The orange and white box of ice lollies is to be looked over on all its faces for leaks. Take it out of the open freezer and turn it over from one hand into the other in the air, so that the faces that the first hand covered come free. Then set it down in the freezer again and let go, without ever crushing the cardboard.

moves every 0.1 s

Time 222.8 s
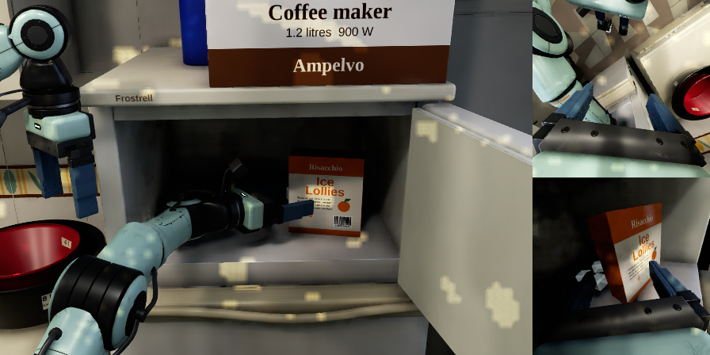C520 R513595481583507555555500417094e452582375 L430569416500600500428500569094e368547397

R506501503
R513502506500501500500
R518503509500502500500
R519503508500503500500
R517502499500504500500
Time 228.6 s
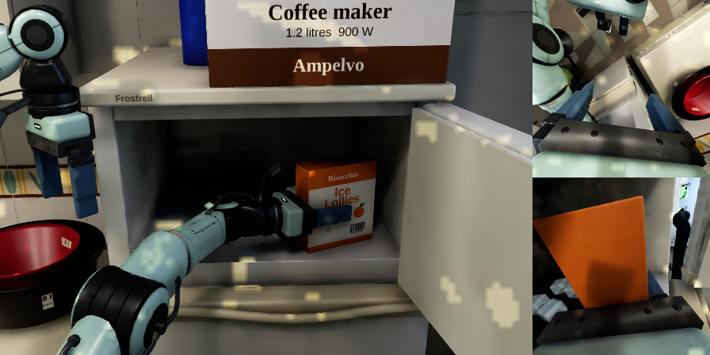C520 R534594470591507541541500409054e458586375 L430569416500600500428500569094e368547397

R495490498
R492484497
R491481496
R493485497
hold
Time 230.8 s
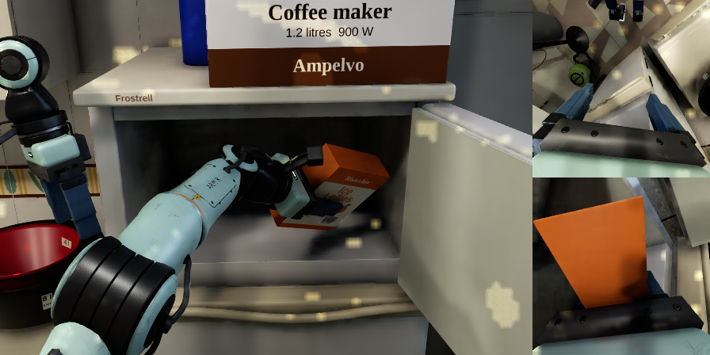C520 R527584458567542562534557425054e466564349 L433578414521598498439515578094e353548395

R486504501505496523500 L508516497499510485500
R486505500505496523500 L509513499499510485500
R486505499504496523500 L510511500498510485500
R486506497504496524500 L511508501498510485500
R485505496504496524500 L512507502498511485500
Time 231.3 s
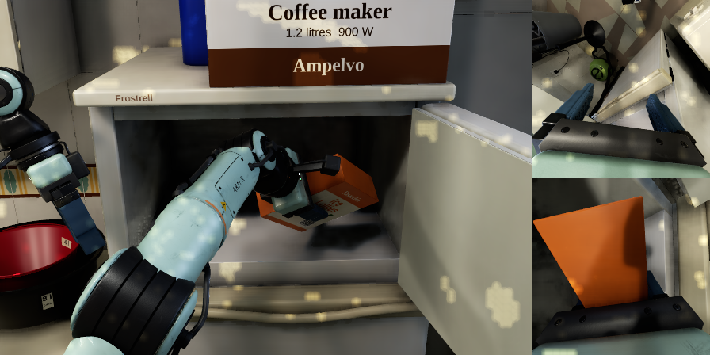C520 R521586457546557568516570430054e471566347 L437584414541591492456528585094e344550394

R486504493504496523500 L514504503499511485500
R486503491504496523500 L515503504499511485500
R487502487504495523500 L516501504499511486500
R486502483503495523500 L516500504498511486500
R486500479503495523500 L517499503498510486500
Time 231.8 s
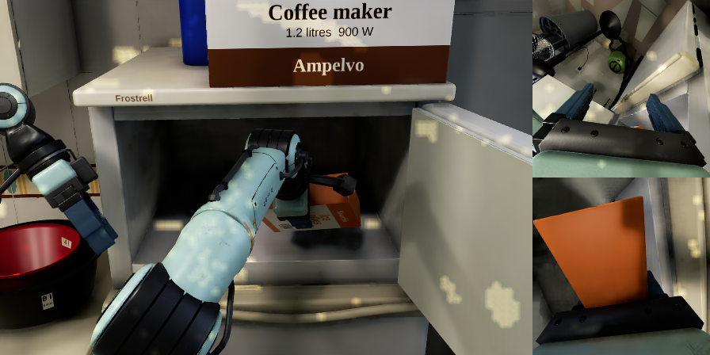C520 R515588453520565573496575434054e477568343 L443585415557580482477536590094e342551395

R486499476503495523500 L518498502499510485500
R486498472503494523500 L518498501500510485500
R486497470503494523500 L518498499500510484500
R485496468503494523500 L518499498500510484500
R484495467503494524500 L518499496500509484500
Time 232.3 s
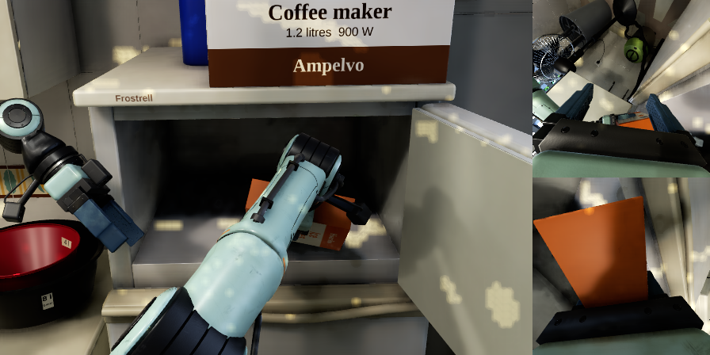C520 R510588442492565576476573436054e482568332 L451584415569566472499540592094e344551397

R484495466502494524500 L518499495500509484500
R484494465502494524500 L517499494500508484500
R483493465501494524500 L517498493501508484500
R482492465501494524500 L516498492501508484500
R481492466500494524500 L515497490501508484500
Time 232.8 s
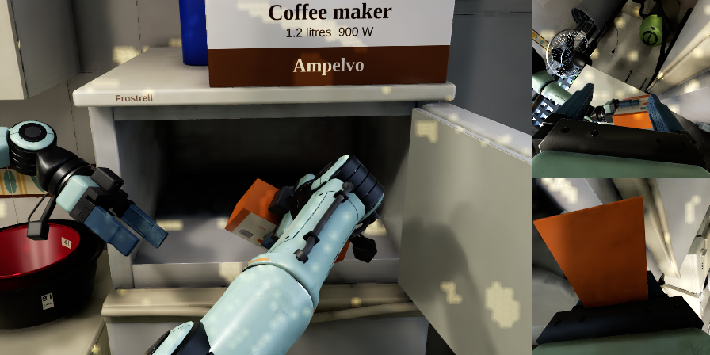C520 R503586428465555576458563435054e486568321 L458584413579550463519537591094e346551399

R481492466500495524500 L514496489501508484500
R481492466500495524500 L513495489501508484500
R481490466500495524500 L512494488501508483500
R481490466499495524500 L511494487501508483500
R481489466499495524500 L510494486501507483500
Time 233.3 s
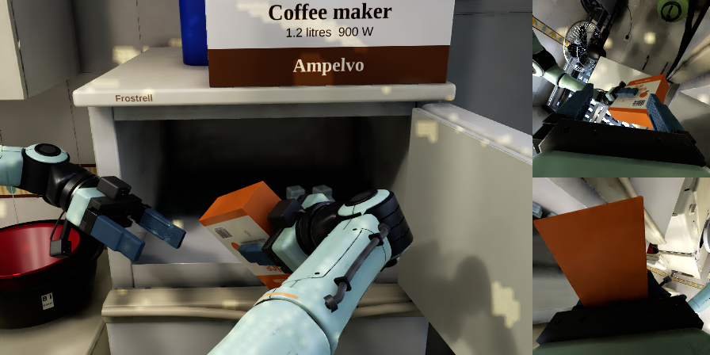C520 R496582414444540572444546431054e487567311 L464582408583532454537529588094e350550400

R481488465499495524500 L508494486501507483500
R481488464499494524500 L506495484501507483500
R481487463499494524500e496498477 L505495483502506483500
R482486462499494524500 L504496482502506483500
R482484460499494525500 L502497481501506483500
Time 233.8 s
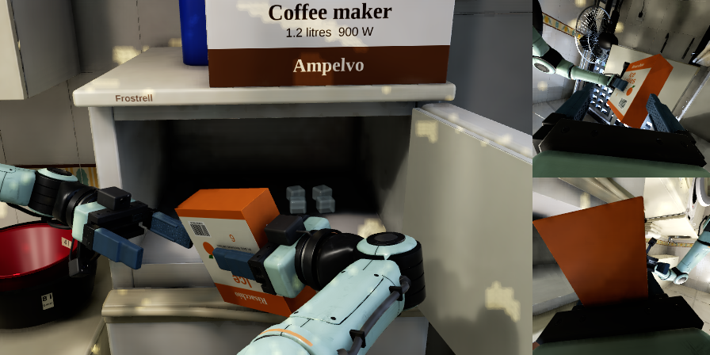C520 R489577400428519567437524426054e485566301 L466580402584513447551516584094e354550400

R483484459499493524500 L501498480501506483500
R483483457498493524500 L499499479501505483500
R484483459498493523500 L499499480502505483500
R488488470499495517500 L499499486501503488500
hold
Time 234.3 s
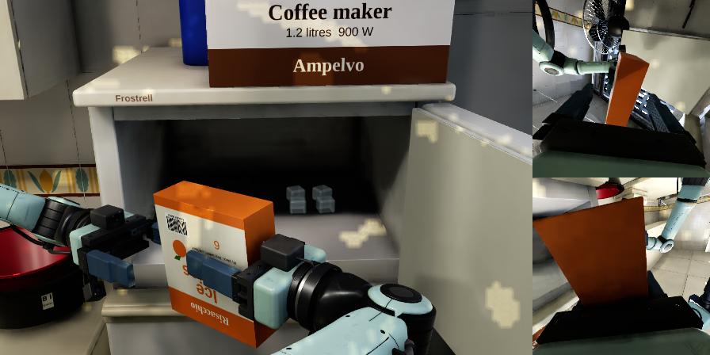C520 R482570384421496561439503421054e478562294 L467579394580495441560501580094e359549400

hold
R499499499
hold
hold
R500499499
L501500499
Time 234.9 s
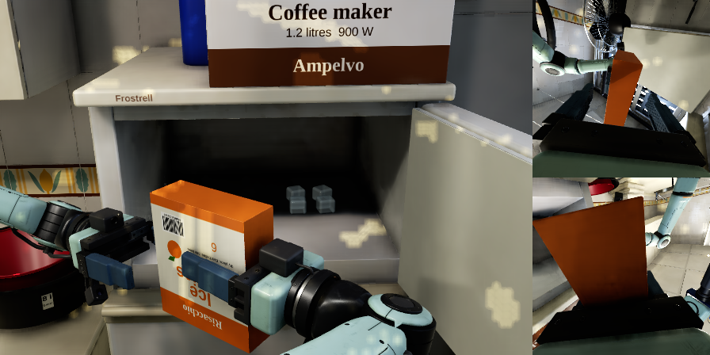C520 R482570382420494560440501420054e478561293 L467579393580493440560500580094e359549400

R500499500500500501500 L512500491
L524500482
L533500474501500500500
L536500472501500500497
L533500474
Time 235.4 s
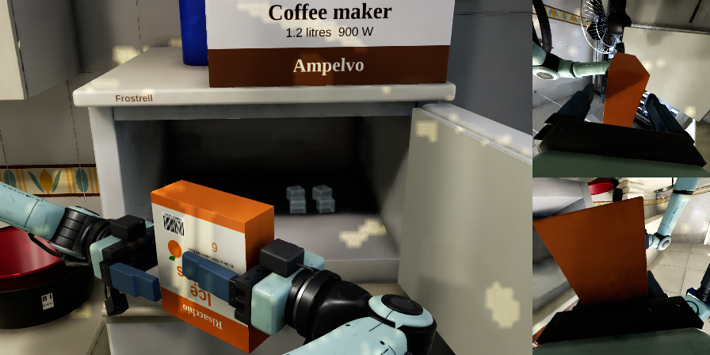C520 R482570382420493560440500420054e478561293 L477579385580494440560500580091e367548398

L530500477500500500497e528498488
L525500480
L520500484500500500497
L513500490
L506500495500500499497
